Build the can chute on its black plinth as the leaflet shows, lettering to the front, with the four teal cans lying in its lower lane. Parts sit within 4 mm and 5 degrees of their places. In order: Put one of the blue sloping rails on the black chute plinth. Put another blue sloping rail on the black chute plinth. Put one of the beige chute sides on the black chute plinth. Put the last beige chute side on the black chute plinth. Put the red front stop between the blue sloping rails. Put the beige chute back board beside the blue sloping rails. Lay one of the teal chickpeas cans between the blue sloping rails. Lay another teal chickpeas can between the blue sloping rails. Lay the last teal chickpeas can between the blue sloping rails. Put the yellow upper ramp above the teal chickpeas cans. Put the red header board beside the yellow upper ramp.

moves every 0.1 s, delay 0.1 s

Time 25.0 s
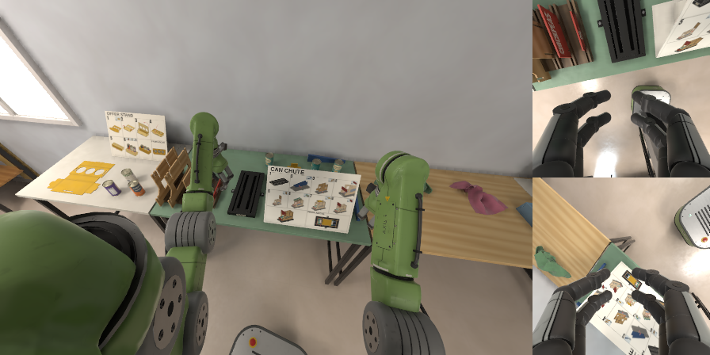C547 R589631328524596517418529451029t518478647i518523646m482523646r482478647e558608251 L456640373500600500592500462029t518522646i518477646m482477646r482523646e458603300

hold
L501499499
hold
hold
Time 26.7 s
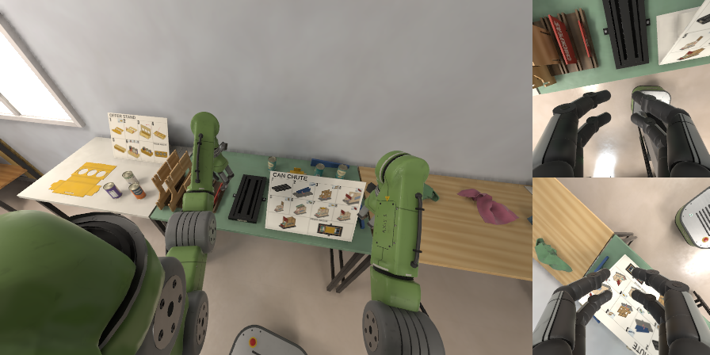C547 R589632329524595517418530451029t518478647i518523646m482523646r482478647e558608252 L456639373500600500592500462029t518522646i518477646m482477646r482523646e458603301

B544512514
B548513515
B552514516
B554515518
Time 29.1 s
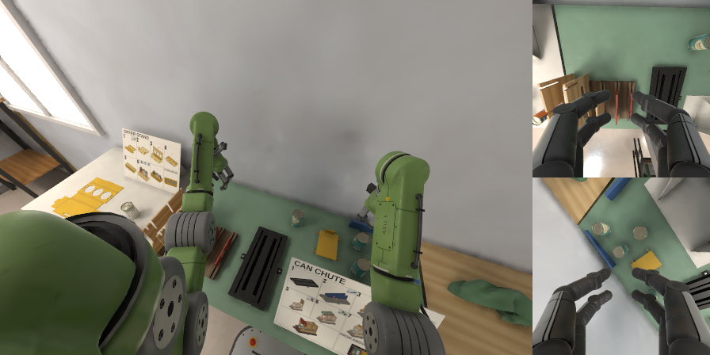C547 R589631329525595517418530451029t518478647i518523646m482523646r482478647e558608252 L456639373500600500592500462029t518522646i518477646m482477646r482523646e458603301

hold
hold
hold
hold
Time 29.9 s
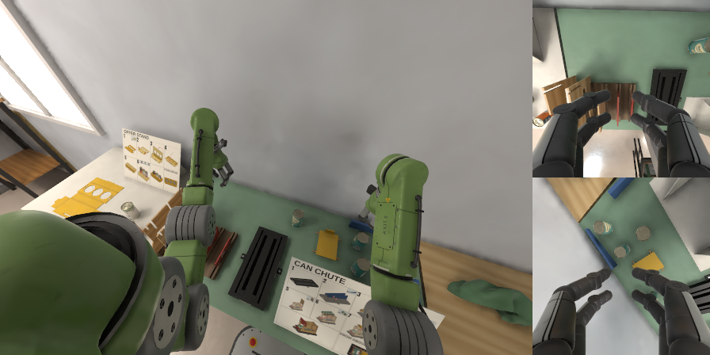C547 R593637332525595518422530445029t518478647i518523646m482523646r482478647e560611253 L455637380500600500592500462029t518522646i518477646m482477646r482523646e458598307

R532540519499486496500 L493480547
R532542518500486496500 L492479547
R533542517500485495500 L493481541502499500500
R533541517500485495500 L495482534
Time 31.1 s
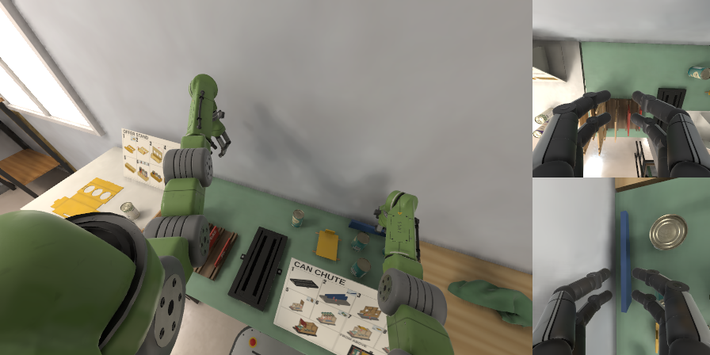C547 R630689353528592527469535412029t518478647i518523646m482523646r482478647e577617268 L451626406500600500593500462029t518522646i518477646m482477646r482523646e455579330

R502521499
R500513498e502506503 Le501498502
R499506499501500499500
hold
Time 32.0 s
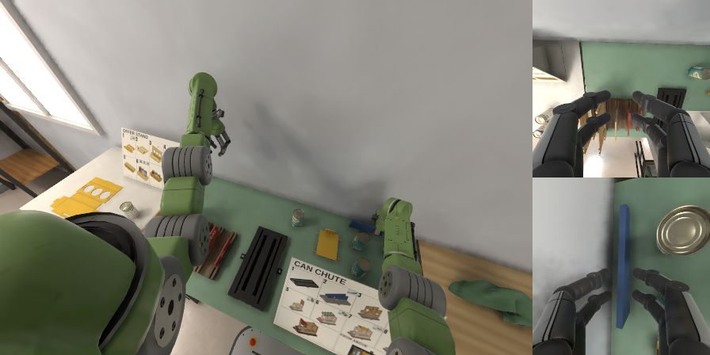C547 R630695354528592528471536412029t518478647i518523646m482523646r482478647e578618269 L451625406500600500593500462029t518522646i518477646m482477646r482523646e455578330

R500498497 L500499496
hold
hold
hold
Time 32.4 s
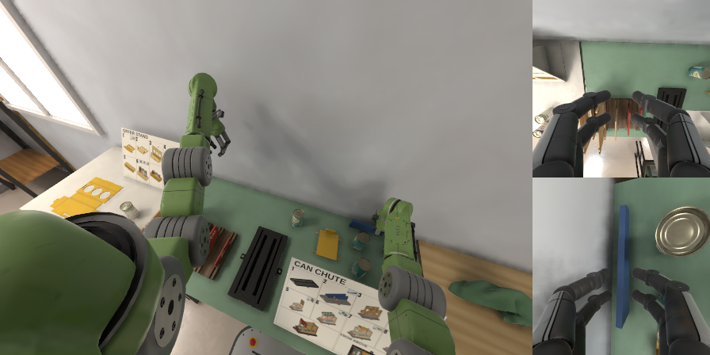C547 R630695354528592528471536412029t518478647i518523646m482523646r482478647e578618269 L451625406500600500593500462029t518522646i518477646m482477646r482523646e455578329

R500499498
R500499495 B502500500
R499499492 B505500501
R499500489 B509501502
R499500487 B512501502
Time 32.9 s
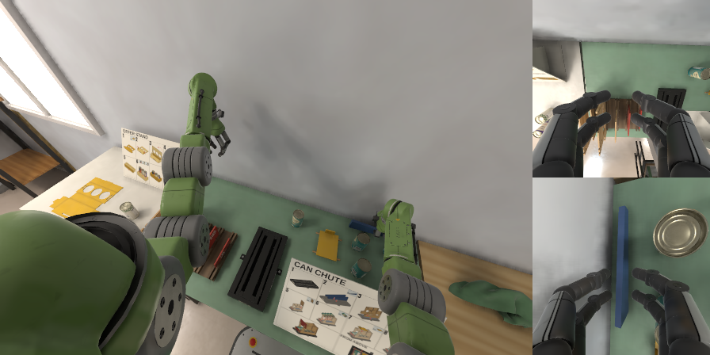C547 R630694352528592529471536412029t518478647i518523646m482523646r482478647e577620267 L451625406500600501593500462029t518522646i518477646m482477646r482523646e455578330

R499500487500501500500 B513501502
R498500487 B512501502
R499499488 B510501501
R499498490 B507500501
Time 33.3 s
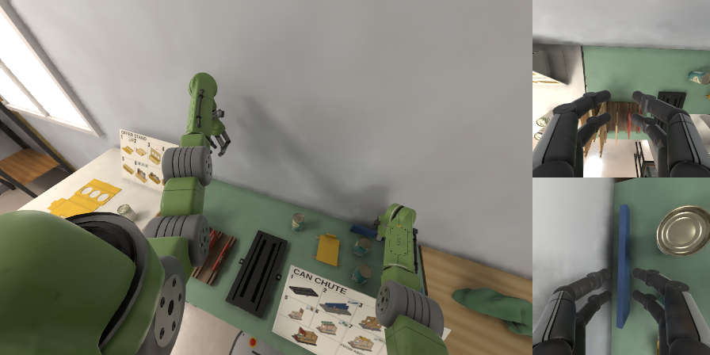C547 R629695346528592528470536412029t518478647i518523646m482523646r482478647e574623260 L451625405500600500593500462029t518522646i518477646m482477646r482523646e455578328

hold
hold
hold
hold
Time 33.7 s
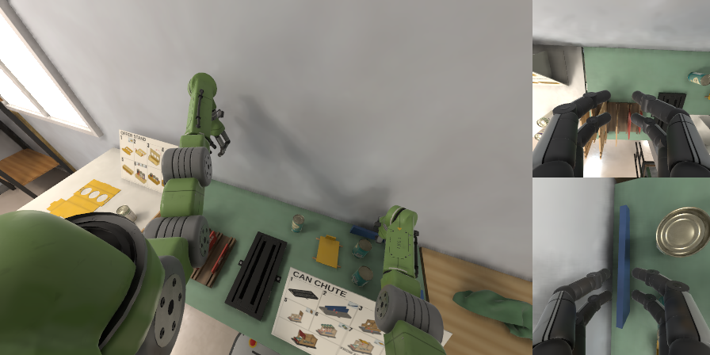C547 R629694345528592528470536412029t518478647i518523646m482523646r482478647e574624261 L451625406500600500593500462029t518522646i518477646m482477646r482523646e455578329

hold
hold
R499504504499500501500
R498509507497500501500
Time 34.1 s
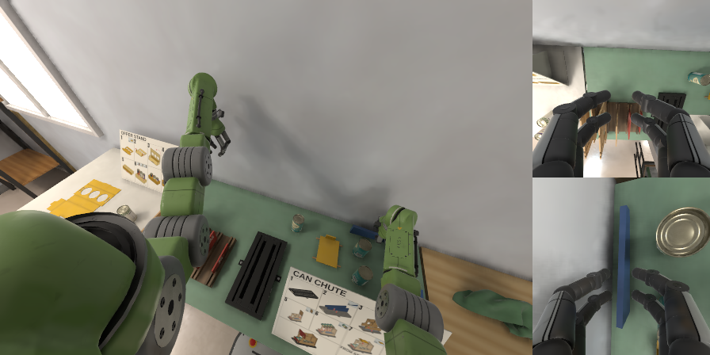C547 R629695346528592528470536412029t518478647i518523646m482523646r482478647e575623262 L451625406500600500593500462029t518522646i518477646m482477646r482523646e455578329

R498516511496501501500
R498524512496501501500
R498526508498500501500
R498525501t500503500i500498500m500498500r500504500
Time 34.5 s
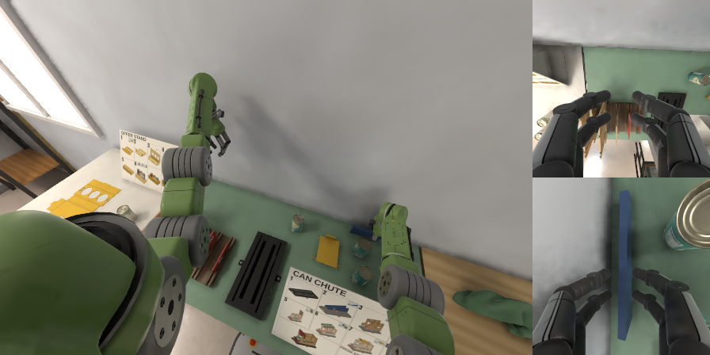C547 R629704351527594522468530410029t518478647i518523646m482523646r482478647e579617272 L451625406500600501593500462029t518522646i518477646m482477646r482523646e455578329

R499519498t500505500i500495500m500495500r500506500
R499511497t500505500
R500504497t500505500i500495500m500495500r500506500
Rt500505500i500495500m500495500r500506500
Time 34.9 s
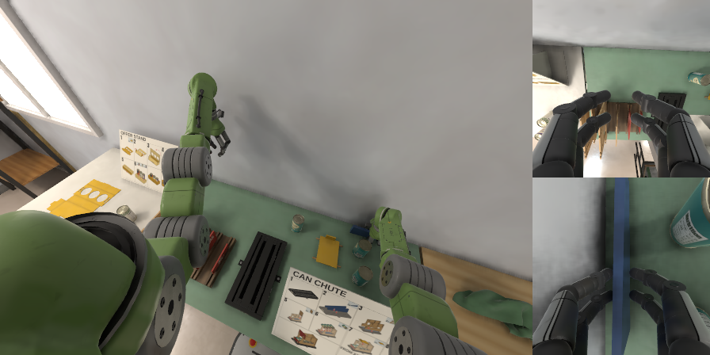C547 R628711351526594523469531410019t518483647i518518646m482518646r482484647e580616275 L451625406500600500593500462029t518522646i518477646m482477646r482523646e455578329

Rt500505500i500495500m500495500r500506500
Rt500505500i500495500m500495500r500506500
Rt500501500i500495500m500499500r500506500
Rt500504498i500495498m500494498r500506497
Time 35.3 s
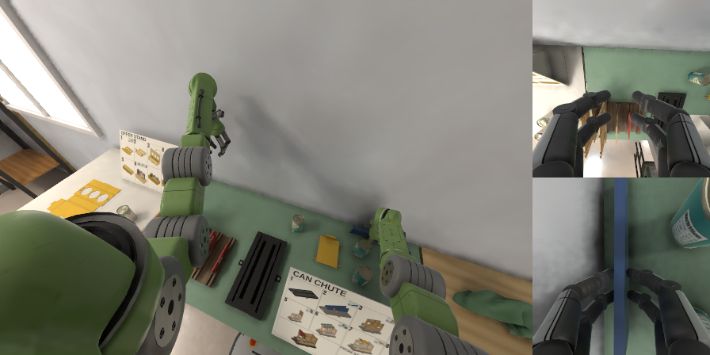C547 R628711351526594523469531410012t518487647i518515647m482516647r482488648e580616275 L451625406500600500593500462029t518522646i518477646m482477646r482523646e455578329

Rt500511495i500485493m500484493r500516492
Rt500518491i500477488m500475488r500525486
Rt500518491i500475487m500473487r500526486
Ri500475487m500474487
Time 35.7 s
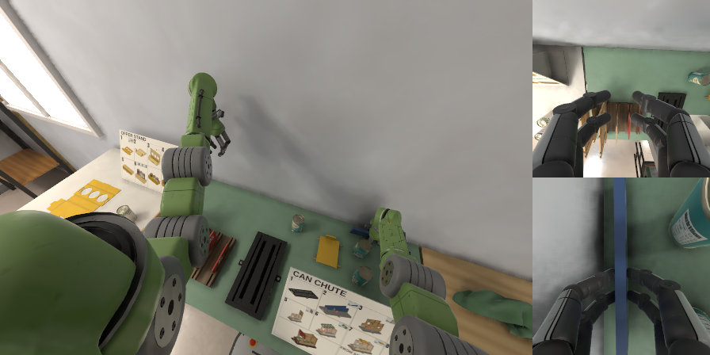C547 R628711351526594523469531410008t518489646i518513646m482514646r482490646e580616275 L451625406500600500593500462029t518522646i518477646m482477646r482523646e455578329

R499497498t500516492
hold
hold
hold
R500490497
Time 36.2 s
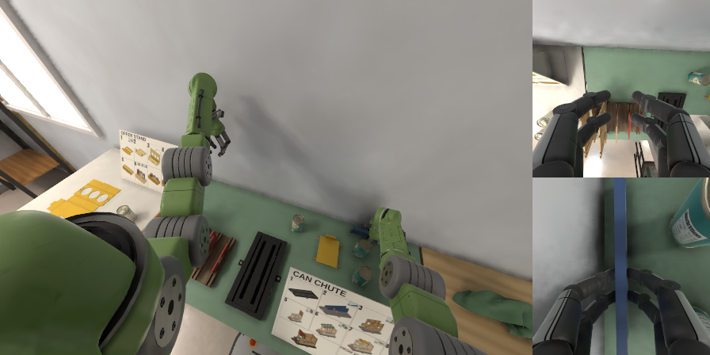C547 R628710351526594523469531410008t518489646i518513646m482514646r482490646e580617274 L451625406500600500593500462029t518522646i518477646m482477646r482523646e455578329

R499480497500501500500
R494466496500503500500
R486456496499506500500
R475453497499509499500
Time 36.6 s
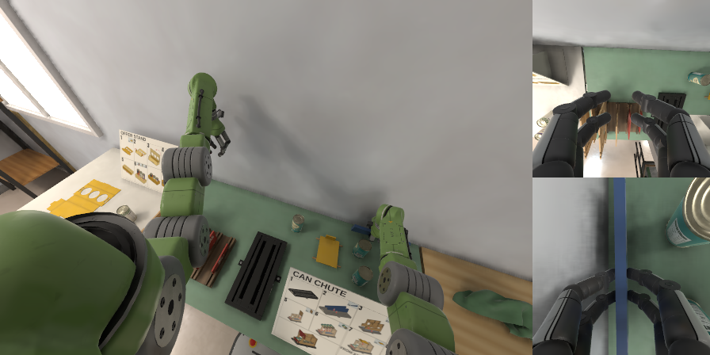C547 R626701350527594522466531411008t518489646i518513646m482514646r482490646e575619268 L451625406500600500593500462029t518522646i518477646m482477646r482523646e455578329

R465456499498512499500
R456465498498515499500
R450474496498517500500
R445486492499519502500
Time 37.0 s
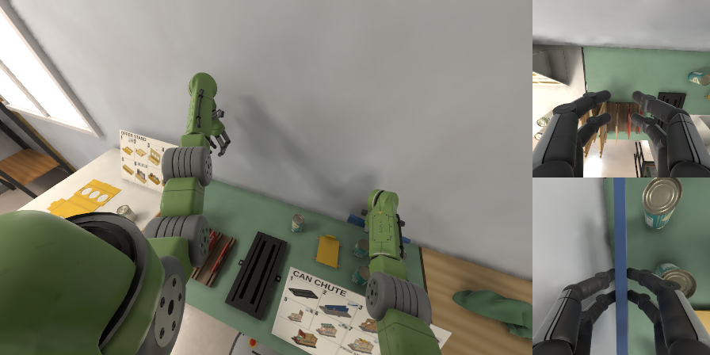C547 R612684349532594516451530418008t518489646i518513646m482514646r482490646e566619266 L451625406500600500593500462029t518522646i518477646m482477646r482523646e455578330

R443492489499519503500
R442497487499519503500
R442499486499519503500
R442500486500520504500
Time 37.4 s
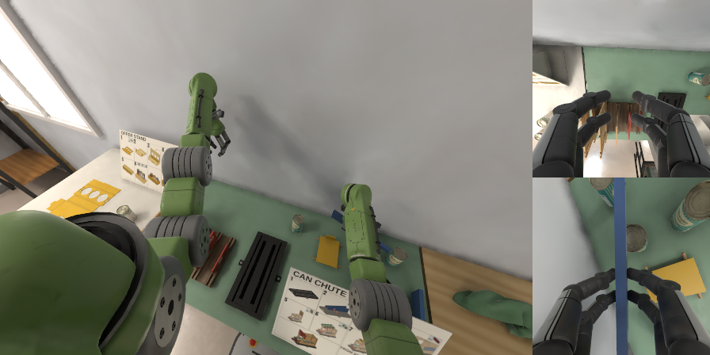C547 R588681345532595507430528434008t518489646i518513646m482514646r482490646e556621264 L451625406500600500593500462029t518522646i518477646m482477646r482523646e455578329

R442501486500520504500
R443502487500519504500
R443504486500519504500
R443504486500519504500e481498503
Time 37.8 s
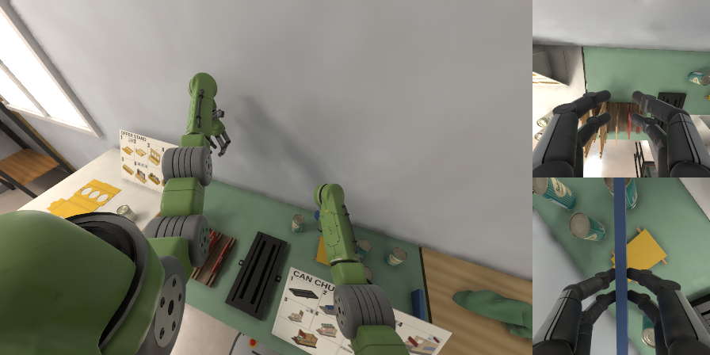C547 R565682340528596500414525456008t518489646i518513646m482514646r482490646e548622263 L451625406500600500593500462029t518522646i518477646m482477646r482523646e455578329

R442505486500519504500e481497503
R443505486500519504500e481498504
R443506485500519504500e481499504
R443506486500519504500
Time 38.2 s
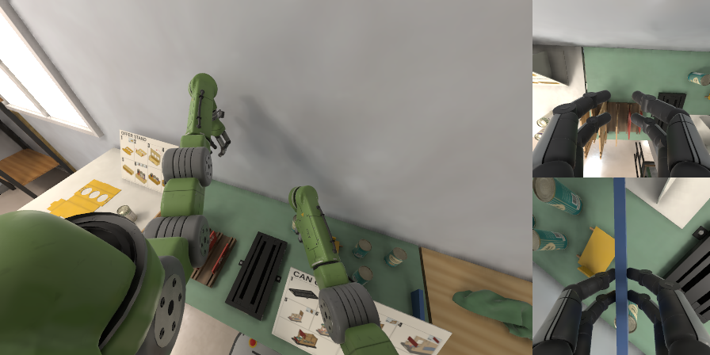C547 R541684335522597493404521481008t518489646i518513646m482514646r482490646e541621263 L451625406500600500593500462029t518522646i518477646m482477646r482523646e455578329

R444507486500519504500
R444509486500519504500
R444509487501519504500
R444509487501519504500
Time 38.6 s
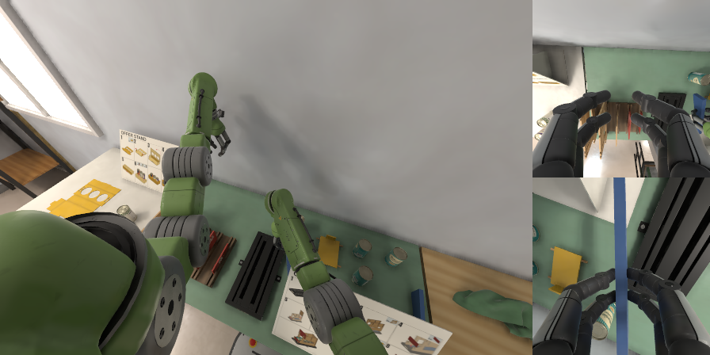C547 R517688330515598488402516508008t518489646i518513646m482514646r482490646e532622265 L452625406500600500593500462029t518522646i518477646m482477646r482523646e456578329

R445510486501518504500
R451513487500516504500
R459516489500514503500
R475517493501509502500
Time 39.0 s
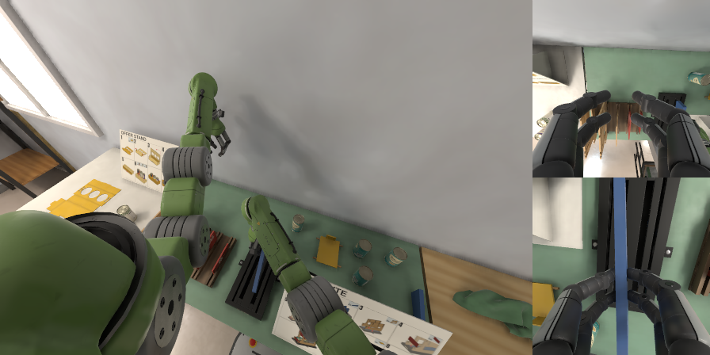C547 R495693326508599486406513532008t518489646i518513646m482514646r482490646e525622266 L452625406500600500593500462029t518522646i518477646m482477646r482523646e456578329

R488517496501504502500
R498514498
R500508499t500515493i500474486m500474486r500524487
R501503499
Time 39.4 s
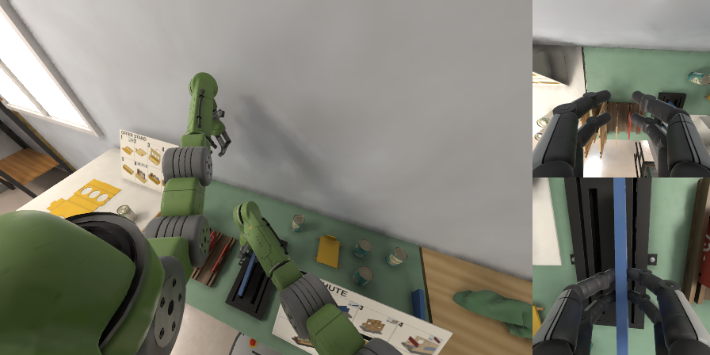C547 R490700325506599486408511538008t518489646i518513646m482514646r482490646e523623267 L452625406500600500593500462029t518522646i518477646m482477646r482523646e456578329

hold
hold
hold
hold
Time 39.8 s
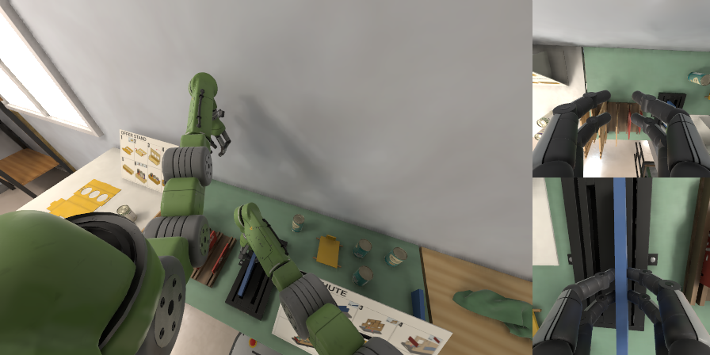C547 R490700325506599486408511537008t518489646i518513646m482514646r482490646e523623267 L452625406500600500593500462029t518522646i518477646m482477646r482523646e456578329

hold
R502499499
R502500499
hold
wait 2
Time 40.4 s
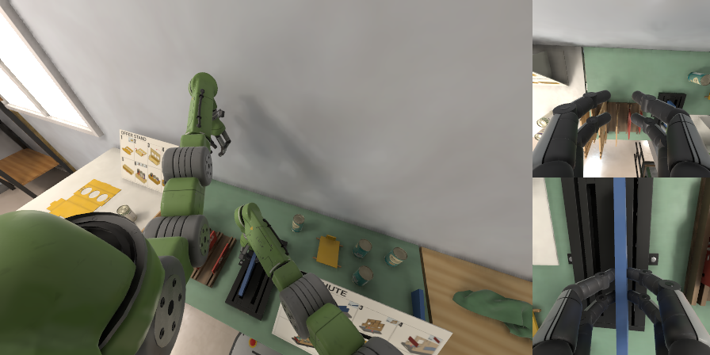C547 R490701325506599486408511537008t518489646i518513646m482514646r482490646e523623267 L452625406500600500593500462029t518522646i518477646m482477646r482523646e456578329

R501499498500501500500
R502500498500502500500
R503501498500503500500
hold
hold
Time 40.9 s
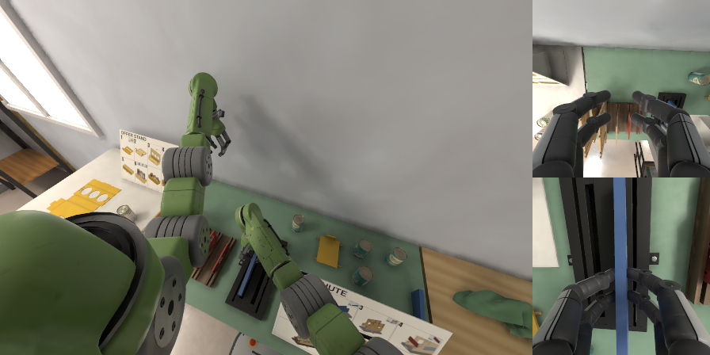C547 R491701325505599486409511540008t518489646i518513646m482514646r482490646e524623267 L452625406500600500593500462029t518522646i518477646m482477646r482523646e456578329

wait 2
R501500499
R501503499499500500500
R501504499
R501504499
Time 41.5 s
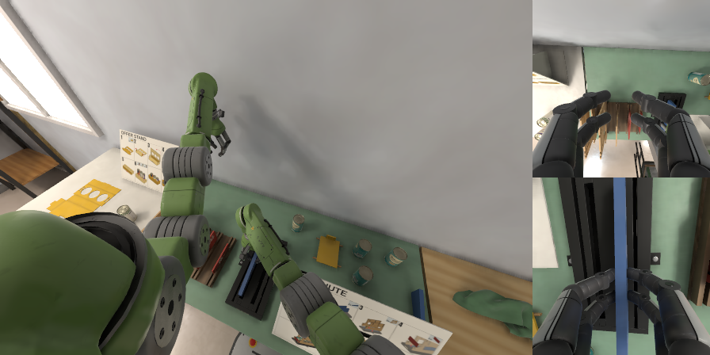C547 R491703325506599485409511540008t518489646i518513646m482514646r482490646e523623268 L452625406500600500593500462029t518522646i518477646m482477646r482523646e456578329

R502504500
R504503501
R505500502
R505499502
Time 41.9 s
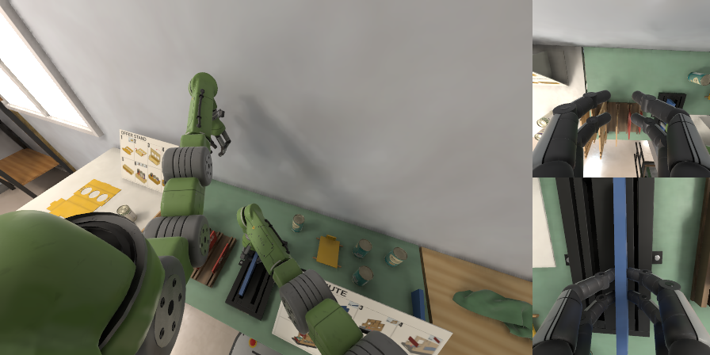C547 R492704326505599484409511540008t518489646i518513646m482514646r482490646e524622269 L452625406500600500593500462029t518522646i518477646m482477646r482523646e456578329

R505499502
R506500501
R505500500
R502500498
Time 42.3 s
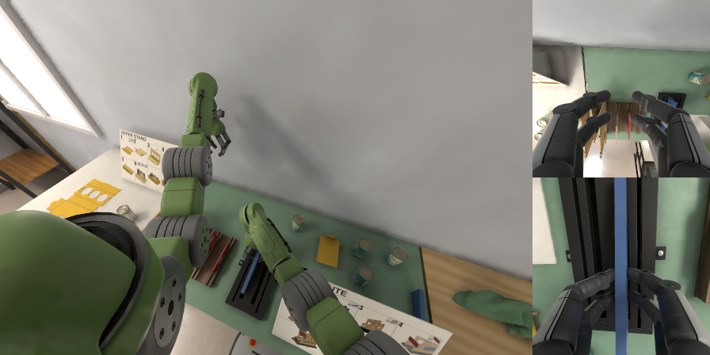C547 R494705327505599485409511540008t518489646i518513646m482514646r482490646e524622269 L452625406500600500593500462029t518522646i518477646m482477646r482523646e456578329

R499500496
R497501494500500500500
R497501493
R497501493
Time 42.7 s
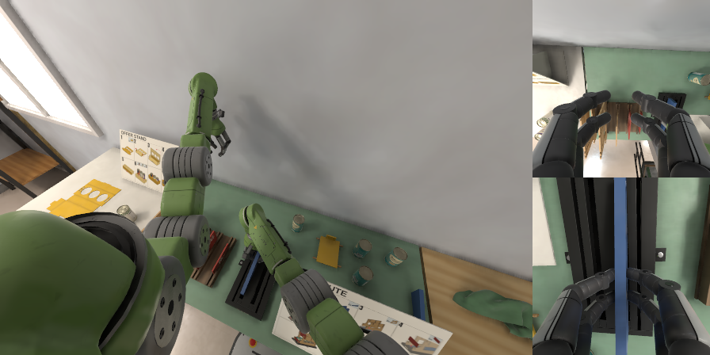C547 R493705325505599484409511540008t518489646i518513646m482514646r482490646e524623268 L452625406500600500593500462029t518522646i518477646m482477646r482523646e456578329

R498500493499500501500
R498500493
R499500494499500501500
R499502495498500501500
